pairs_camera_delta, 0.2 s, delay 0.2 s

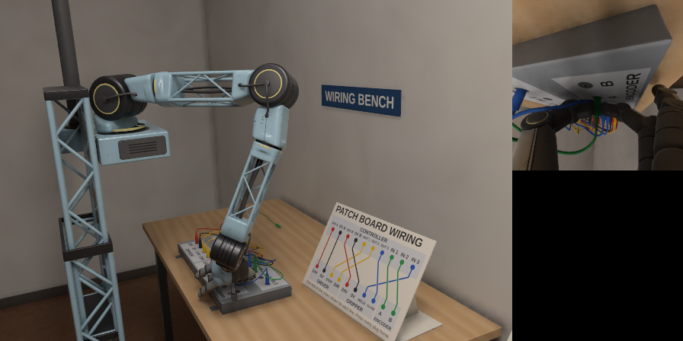R -81 362 1514, -2 51 86, -99 9 -8, 6, tips 0 -16 156, 30 100 174, 0 13 159, -30 106 171. Base. Camera 765, -5 -97 -24

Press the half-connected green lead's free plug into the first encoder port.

position x=+2 y=-21 z=-23 rotation rx=-1.3 ry=+0.0 rz=+0.1 grip=+12 thumb thumb_x=+0 thumb_y=-5 thumb_z=+2 index index_x=+0 index_y=+24 index_z=-17 middle middle_x=+0 middle_y=+6 middle_z=+2 ring ring_x=+0 ring_y=+16 ring_z=-13 | base forward=+0 left=+0 turn_left=+0.0
